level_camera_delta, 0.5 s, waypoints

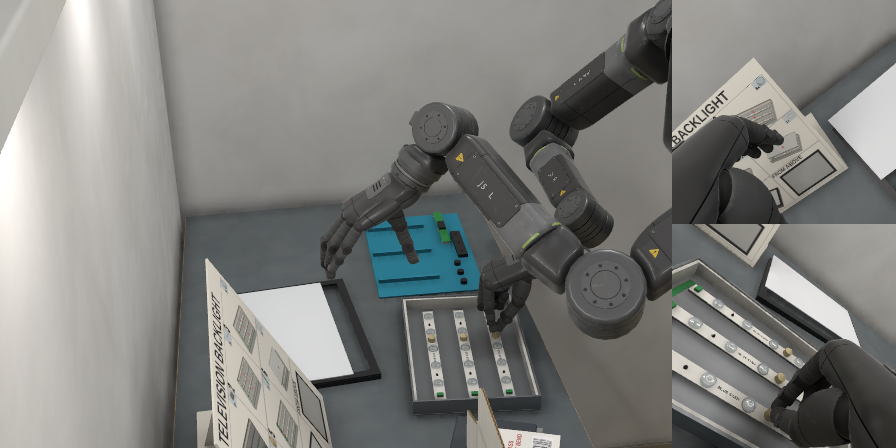R 213 991 1537, -16 99 -1, -99 -16 0, 0, tips 14 44 123, 17 52 125, 7 43 69, -10 41 61, -21 40 55. L 12 773 1381, 0 100 0, 100 0 9, 96, tips 15 12 123, 21 -106 124, 4 -106 125, -13 -107 122, -28 -104 102. Base. Camera 1827, -2 46 89, 100 5 0

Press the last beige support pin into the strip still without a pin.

R503507501501500499500t501505498i501493498m500500499r500500500l500500500 L500500500 B500500500
